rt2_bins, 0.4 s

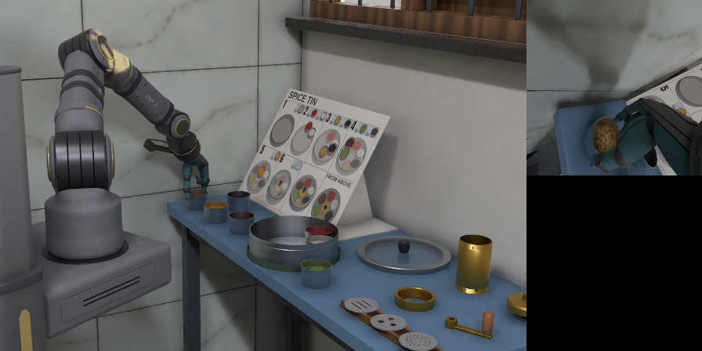R 578 192 841, 0 0 -100, 100 8 0, 37, tips 13 4 105, 13 72 105, 5 37 62. Base. Camera -802 -1004 1384, 78 56 -27, 59 -81 1

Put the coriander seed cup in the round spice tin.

0 128 128 130 128 128 128 191 128 138 127 129 119 127 128 128 124 128 128 128
